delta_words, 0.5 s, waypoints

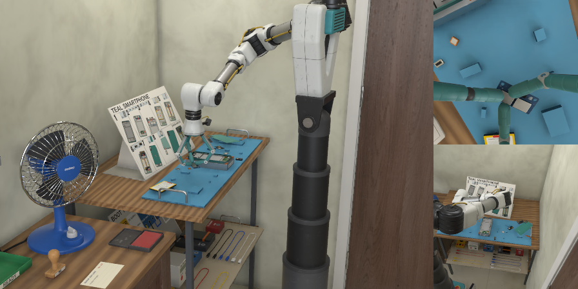R -85 765 1966, -2 100 2, 31 3 -95, 11, tips 0 -10 164, 12 4 166, -13 5 167. Base. Camera 809, 0 32 95, 100 -1 0

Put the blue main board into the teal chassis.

R right 13 down 1 away 155 tipaway 1 cw 30 tipleft 1 close 11t500501499i492499496m509498495 B500500500
